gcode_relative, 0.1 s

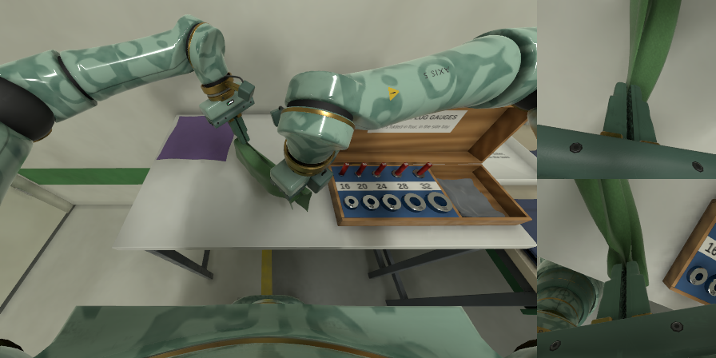R 356 -63 158, 20 -5 -98, 64 -75 16, 3. L 517 68 153, -9 -28 -96, -63 76 -16, 3. Base. Head 0 54. Camera 149 0 479, 58 0 -81, 0 -100 0

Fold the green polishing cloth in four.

T1 G91 G1 X-0.5 Y-8.1 Z-1.6 A-0.6 B-0.4 C-2.8 S3.6
T2 G91 G1 X5.9 Y-16.8 Z-2.0 A-0.6 B-0.3 C-2.8 S3.9
